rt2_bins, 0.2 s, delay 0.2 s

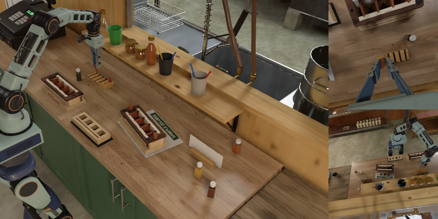R 603 186 1077, 0 0 -100, 1 100 0, 21. Base. Camera -349 -1296 2103, 57 55 -61, 72 -69 4

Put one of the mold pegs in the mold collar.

0 94 159 129 128 127 128 236 128 128 128
